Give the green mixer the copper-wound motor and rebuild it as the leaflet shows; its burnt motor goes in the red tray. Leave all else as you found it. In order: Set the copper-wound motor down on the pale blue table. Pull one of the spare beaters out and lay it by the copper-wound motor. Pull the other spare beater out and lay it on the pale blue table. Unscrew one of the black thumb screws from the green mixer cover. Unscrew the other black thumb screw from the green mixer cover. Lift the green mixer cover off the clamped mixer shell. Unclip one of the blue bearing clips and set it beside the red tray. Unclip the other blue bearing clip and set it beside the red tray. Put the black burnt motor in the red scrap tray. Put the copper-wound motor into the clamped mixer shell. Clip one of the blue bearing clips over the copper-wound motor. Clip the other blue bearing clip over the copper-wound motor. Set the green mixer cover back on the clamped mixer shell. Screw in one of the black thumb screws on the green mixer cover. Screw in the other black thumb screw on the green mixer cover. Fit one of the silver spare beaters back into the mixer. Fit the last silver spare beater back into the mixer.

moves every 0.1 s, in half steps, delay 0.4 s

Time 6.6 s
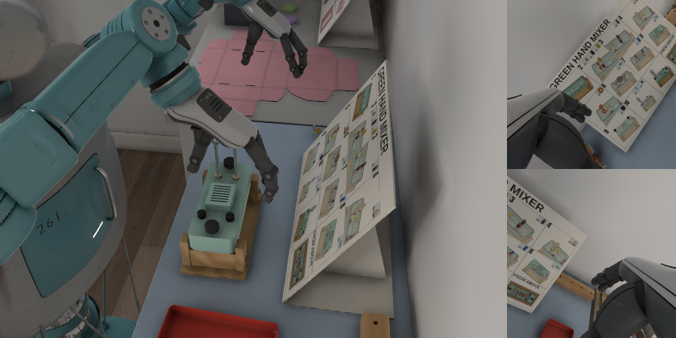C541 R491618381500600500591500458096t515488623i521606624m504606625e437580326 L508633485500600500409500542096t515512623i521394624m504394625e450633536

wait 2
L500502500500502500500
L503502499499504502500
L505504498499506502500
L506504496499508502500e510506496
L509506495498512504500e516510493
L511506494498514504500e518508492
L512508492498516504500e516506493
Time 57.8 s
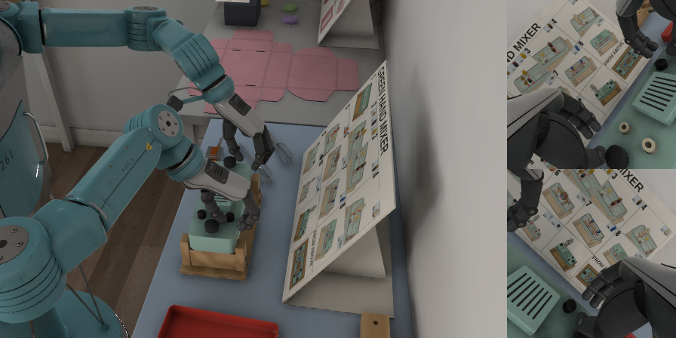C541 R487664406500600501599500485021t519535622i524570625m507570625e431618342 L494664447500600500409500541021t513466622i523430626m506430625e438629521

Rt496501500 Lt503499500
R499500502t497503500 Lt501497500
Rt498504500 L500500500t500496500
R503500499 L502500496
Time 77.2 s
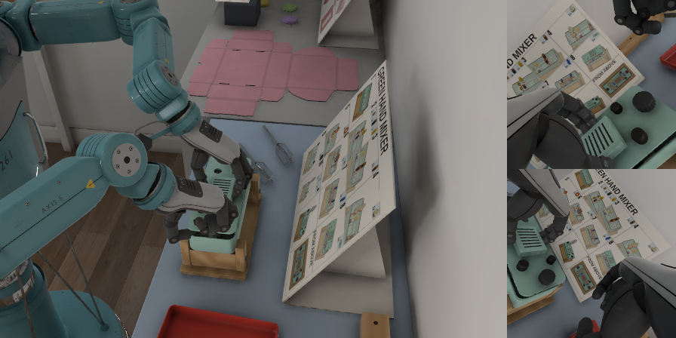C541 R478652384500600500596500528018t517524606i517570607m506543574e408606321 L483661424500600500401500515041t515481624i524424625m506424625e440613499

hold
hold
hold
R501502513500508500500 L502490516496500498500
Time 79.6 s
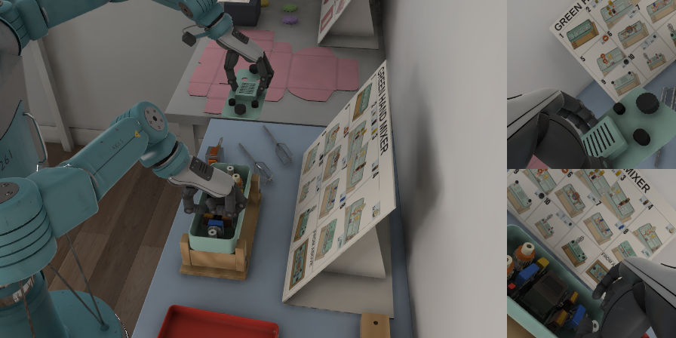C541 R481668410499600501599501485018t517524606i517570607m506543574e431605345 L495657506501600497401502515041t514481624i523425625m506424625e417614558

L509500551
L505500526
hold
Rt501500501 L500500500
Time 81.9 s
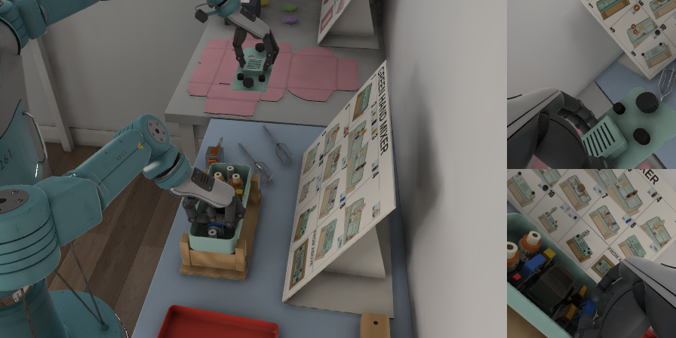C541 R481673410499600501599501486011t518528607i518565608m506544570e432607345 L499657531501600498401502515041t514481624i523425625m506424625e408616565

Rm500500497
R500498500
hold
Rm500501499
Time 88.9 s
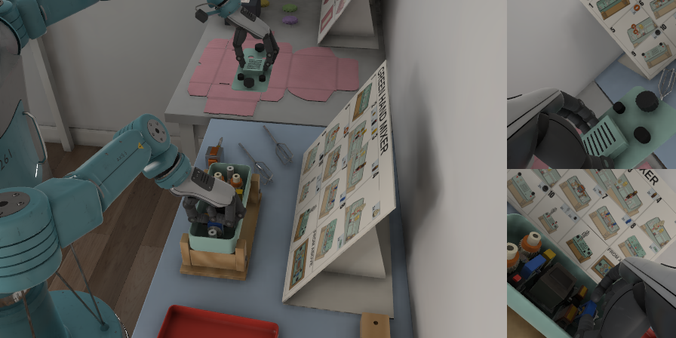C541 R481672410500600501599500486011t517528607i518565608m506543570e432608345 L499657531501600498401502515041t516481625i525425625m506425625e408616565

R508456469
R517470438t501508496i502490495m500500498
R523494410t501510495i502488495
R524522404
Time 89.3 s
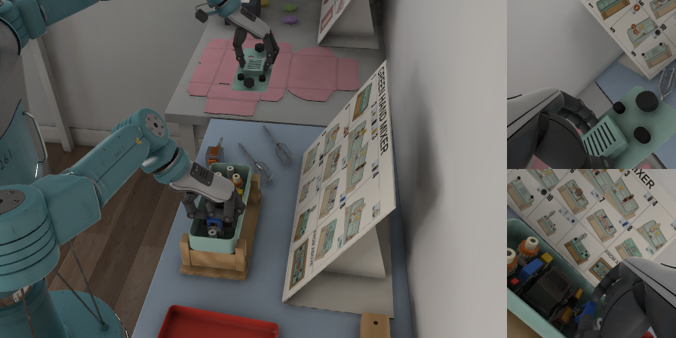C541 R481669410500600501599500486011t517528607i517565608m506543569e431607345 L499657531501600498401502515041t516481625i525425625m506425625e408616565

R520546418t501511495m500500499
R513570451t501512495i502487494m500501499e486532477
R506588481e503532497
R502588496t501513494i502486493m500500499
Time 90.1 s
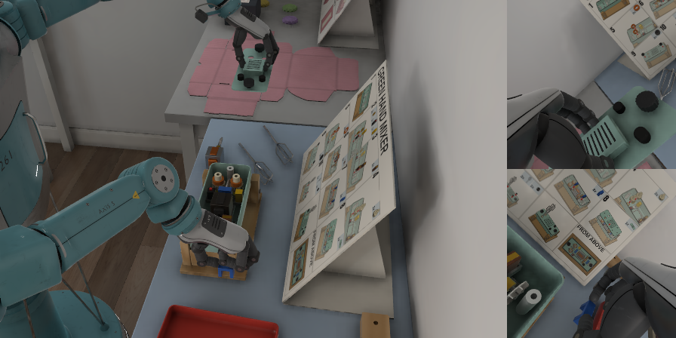C541 R487677386499600501599501486012t517528607i519564608m506544566e421612331 L499657531501600498401502515041t516481625i525425625m506425625e408617565

Rt502516492i501484491m500501499 Lt503461485i497520495m499519494
hold
hold
hold
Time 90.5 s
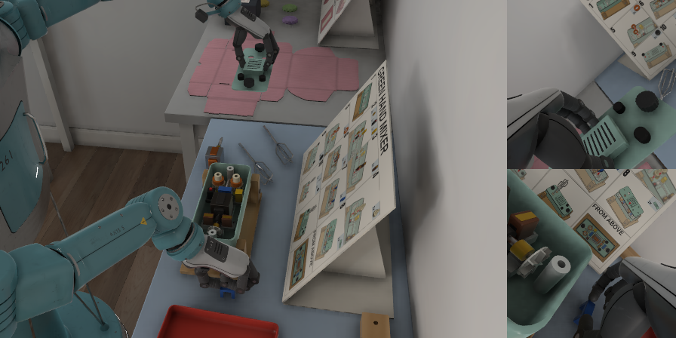C541 R487689386500600501599501486011t517528607i520564609m506544565e423618332 L499657531501600498401502515041t516481625i525425625m506425625e408617565

Rt502515493m500500499
R500502500t501507497i500493497
Rt500499500i500500501m500500501
Ri500501500m500500501
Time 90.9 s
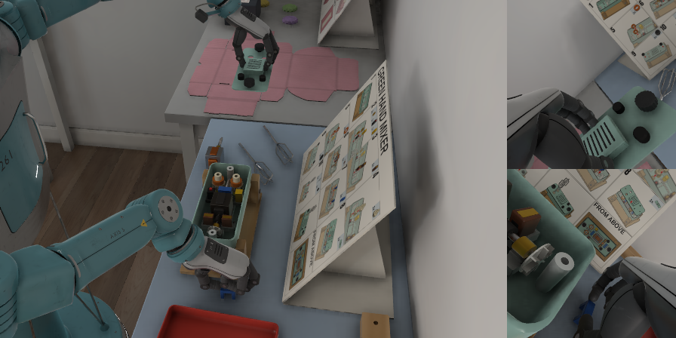C541 R487690386500600501599500486012t517528607i520564608m506545564e423618332 L499657531501600498401502515041t515481624i523424625m506424625e408617565

Rt500498500i500502500
R498496499t500497500i500503500
R498472499t499495500i500504500
R500440500t500497500i499505500m500499504e494468498
R500414500t500499499i498503499m500498507e491454496
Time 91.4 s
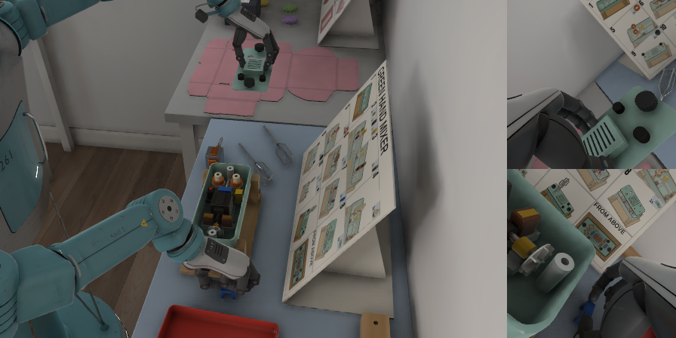C541 R487690386500600501599500486013t517527607i520564609m506545564e423618332 L499657531501600498401502515041t515481624i523424625m506424625e408617565

R500400506m500499507
R497410533i498500499m500500506
R497430566t500501500
R495462593i499500500m500500502
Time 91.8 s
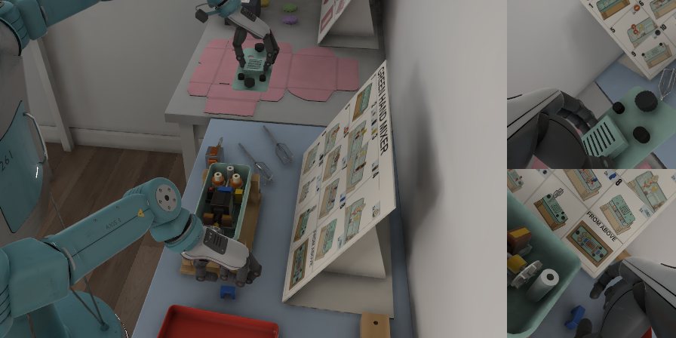C541 R487681386500600501599500486019t517523607i519570609m506544566e422615331 L499657531501600498401502515041t515481624i523424625m506424625e408616565

R493488607e553480577
R493500614e553482588 Lt502461486
R493500614
R492502611
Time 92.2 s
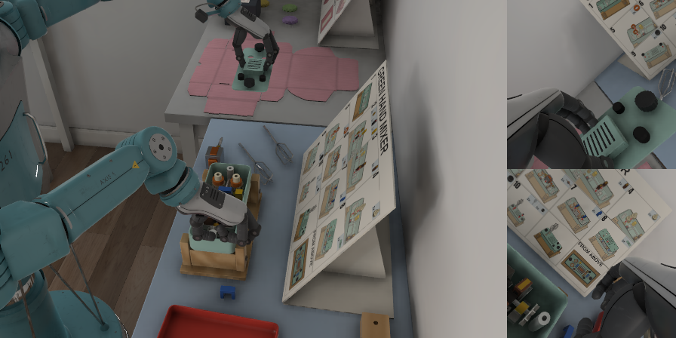C541 R486664395500600501599500486019t517523606i517570607m506544573e423607334 L499657531501600498401502515041t515481624i523424625m506424625e408617565

R494506601
R497524572
R498542538e514514540
R499544513e508516518
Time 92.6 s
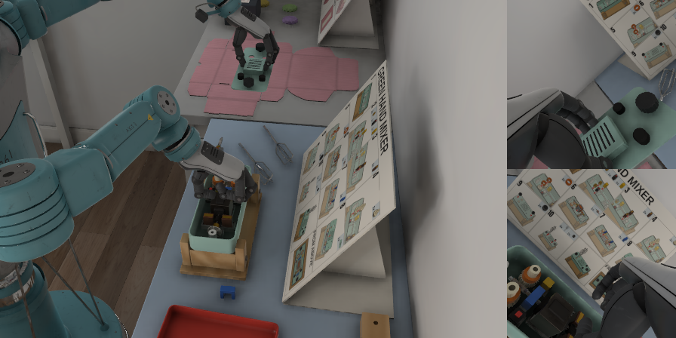C541 R485664419499600500599501486018t517524606i517570608m506544574e434603352 L499657531501600498401502515041t514481624i523425625m506424625e408616565

R499534502
R500520500
hold
hold
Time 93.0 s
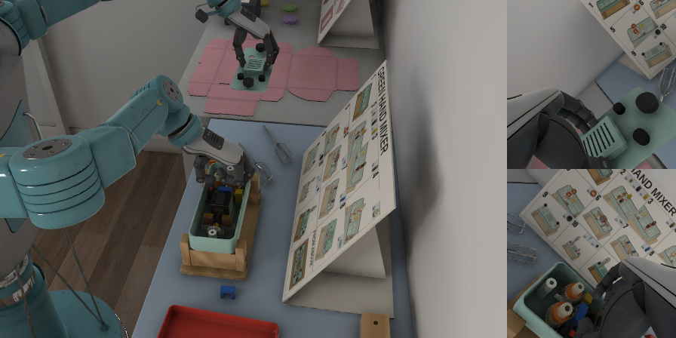C541 R484670432499600500599501486018t517524606i517570608m506544574e439605366 L499657531501600498401502515041t514481624i523425625m506424625e408616565

hold
Rt501505500i501495500
hold
Ri501495500
Ri500495500
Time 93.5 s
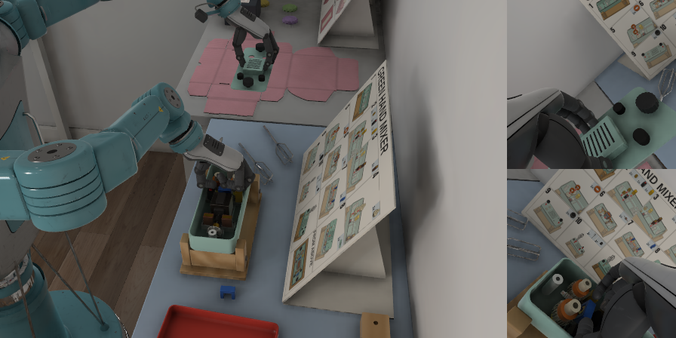C541 R484672433499600501599501486018t516524606i517570608m506544574e440607367 L499657531502600498401502515041t514481624i523425625m506424625e408616565

Ri499500500 Lt505461486
Rt501503500i500501500
Rt500501499i500496498
Rt501507497i502490496m500500498
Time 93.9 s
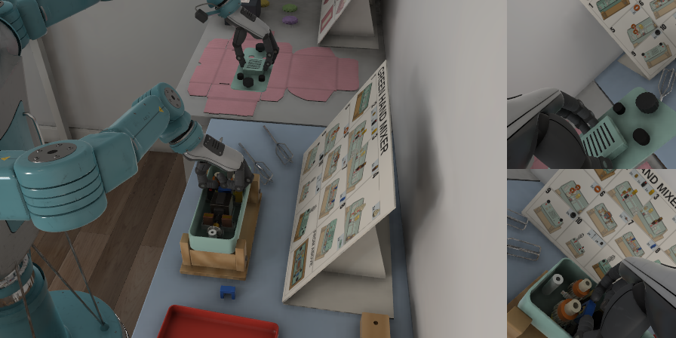C541 R484672433499600501599501486013t517527606i518566608m506544574e440608367 L499657531501600498401502515041t514481624i523425625m506424625e408617565

Rt501512495i503485493m500500497
Rt502515494i503484492m500500497
R498504499m500500497
R498500499i503484492m500500497
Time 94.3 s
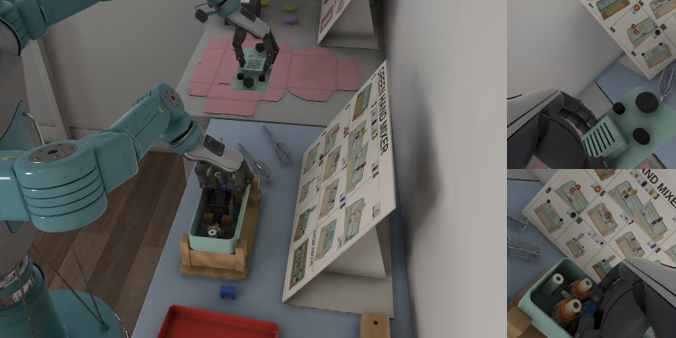C541 R484673433500600501599501486011t517528606i517565608m506544574e440608367 L499657531501600498401502515041t514481624i523425625m506424625e408616565

R498496499t501516493m500500497
R498492499
R498492499t501516492m500500497
hold
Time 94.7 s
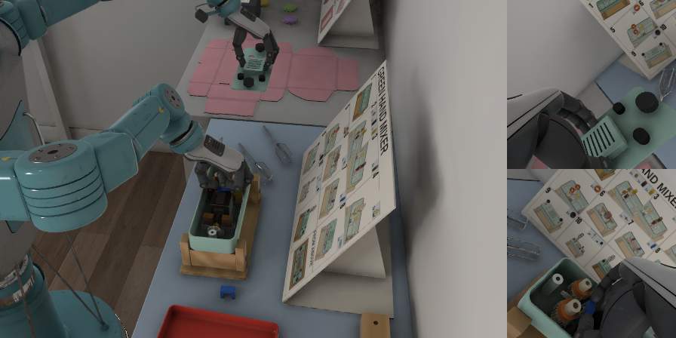C541 R484672433500600501599501486011t517528607i517565608m506544570e440608367 L499657531501600498401502515041t514481624i523425625m506424625e408616565

Rm500500497
hold
hold
R500504500t501509496i500492496
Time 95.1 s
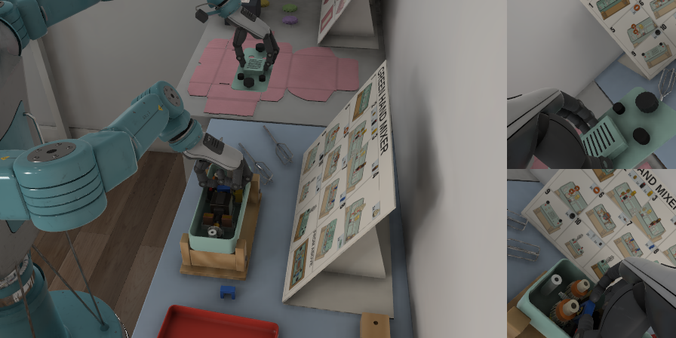C541 R484671432500600501599501486011t517528607i519564608m506544566e440607366 L499657531501600498401502515041t514481624i523425625m506424625e408616565

R500508500t500499500i500499500m500500501
R500510500i500501500
R500512500t500497500i501503500
hold
Rt500497501i500502500
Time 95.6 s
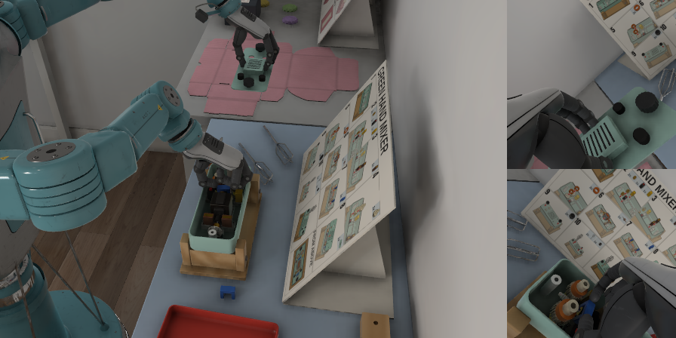C541 R484671432500600501599500486011t517528607i519564608m506544564e440607366 L499657531501600498401502515041t514481624i523425625m506424625e408616565

Rt500497502
hold
Rt501501501i499497500m500500509
Rt501504501i499495500
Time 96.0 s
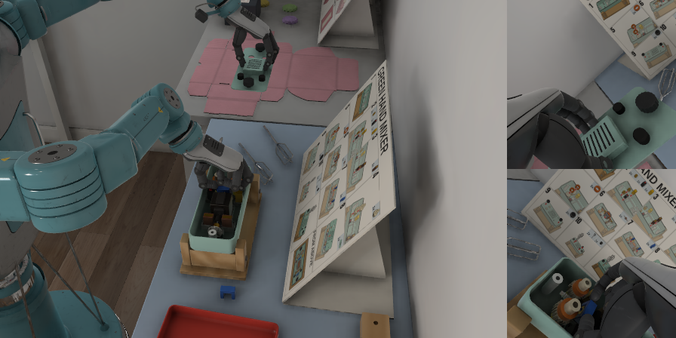C541 R484672432500600501599500486012t517528606i519566608m506544565e440608366 L499657531501600498401502515041t514481624i523425625m506424625e408616565

Lt506461486
Rt501503501i499500500
Rt501504500
hold
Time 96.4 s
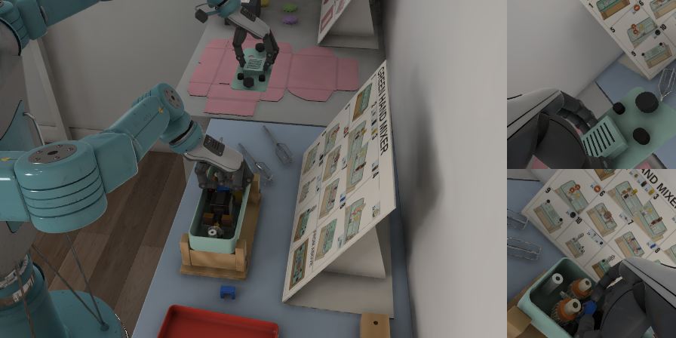C541 R484672432500600501599501486011t517528606i518565608m506543570e440608366 L499657531501600498401502515041t514481624i523425625m506424625e408616565

Rt500503501
hold
hold
Rt501502501
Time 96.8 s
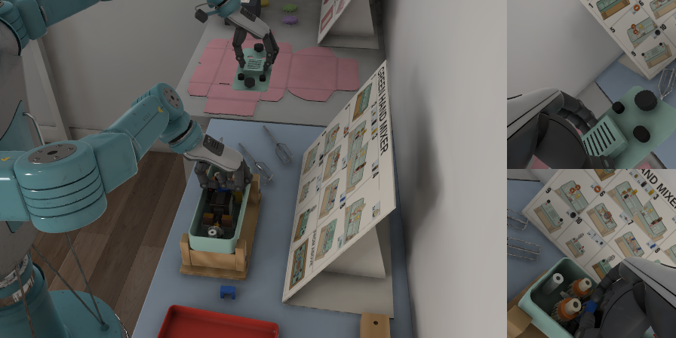C541 R484672433500600501599500486008t517531606i517565608m506544574e440608366 L499657531501600498401502515041t516481624i523424625m506425625e408616565

hold
hold
Rt501500500i501497499
Rt502506497i502491496m500500498 Lt503461486
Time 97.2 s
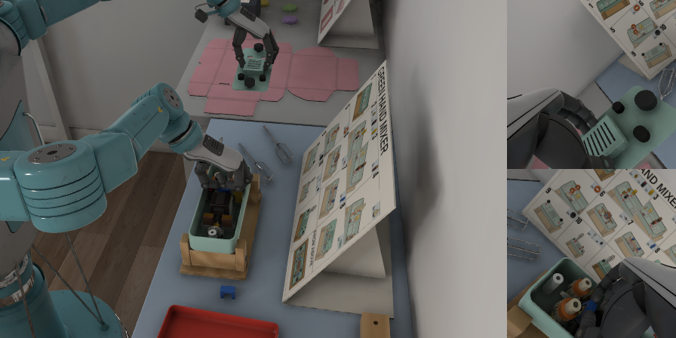C541 R484672433500600501599500486007t517533606i517565608m506544574e440608366 L499657531502600498401502515041t516481624i523424625m506425625e408616565

Rt502511495i503486493m500500497
Rt502512494i503486492m500500497
Rt501509496i502488494m500500497
Rt501505499i501490495m500500497
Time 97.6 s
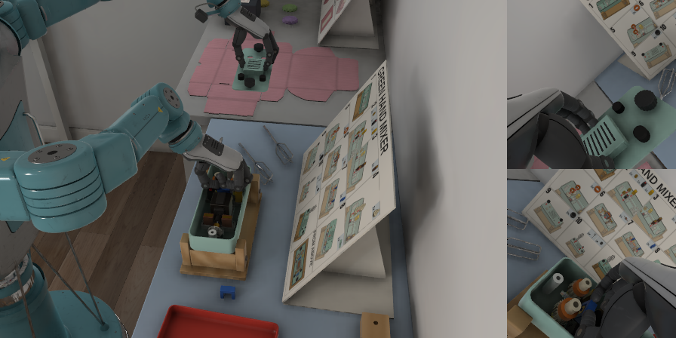C541 R484672433500600501599500486006t517534605i518565608m506544574e440608366 L499657531501600498401502515041t516481624i523424625m506425625e408616565

Ri500491497m500500497
Rt501504500i501490496m500500497
Rt501505499i502489495m500500497
R494506500i502489495
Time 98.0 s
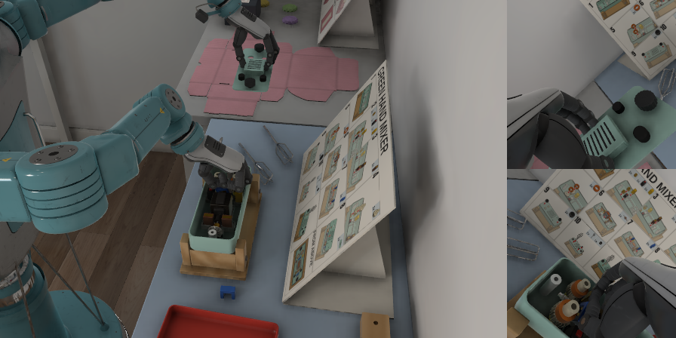C541 R485672432500600501599500485000t519545600i520557604m506544570e440608366 L499657531501600498401502515041t516481624i523425625m506425625e408616565

R493494501t499499502i500494497m500500501 Lt502461486
R495482502t498488504i498504500m500500506
R495476502t498481505i497512502m500500506
R500478500t498483504i497514503m500500506
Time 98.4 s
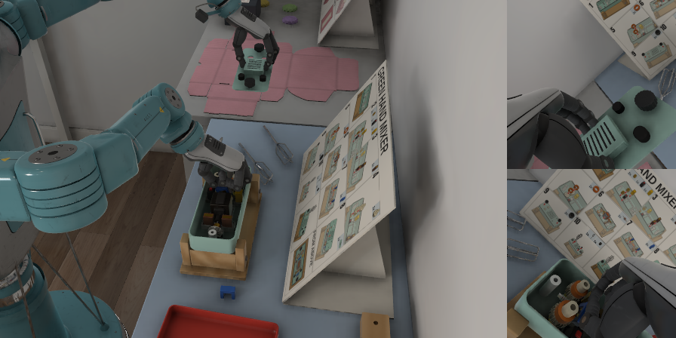C541 R485672432500600501599500485000t519545601i521557606m506544566e440608366 L499657531501600498401502515041t516481624i523425625m506425625e408616565

R501488498500502500500t499489502m500500504
Rt500495500i499504500
R500500500
hold
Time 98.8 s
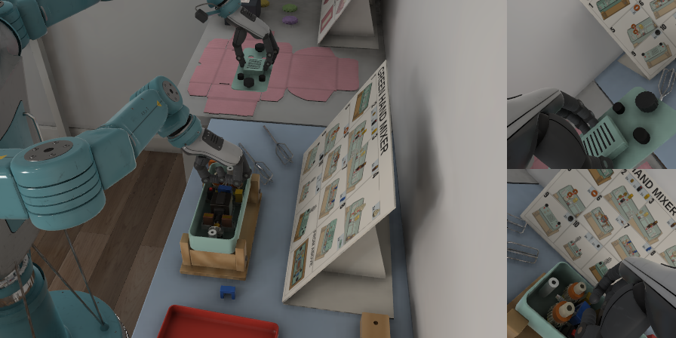C541 R484668433500600501599501486008t517531606i518564607m506544571e440606366 L499657531501600498401502515041t515481624i523425625m506424625e408617565

R499502502
R499512502
R500522500
R500526500
R500524500
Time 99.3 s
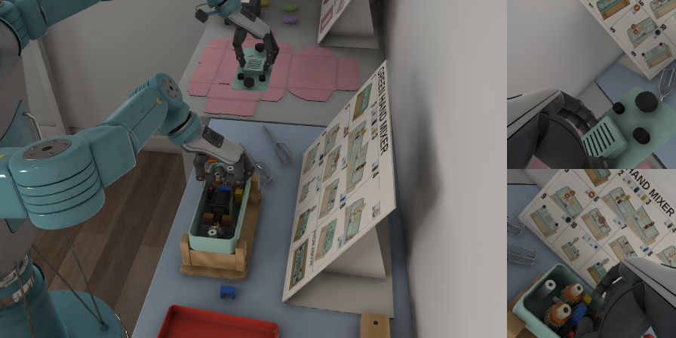C541 R484668432500600501599501485018t517524606i517570608m506544574e439605366 L499657531501600498401502515041t515481624i523425625m506424625e408616565

R500516500
Re499496502
hold
Rt500500501
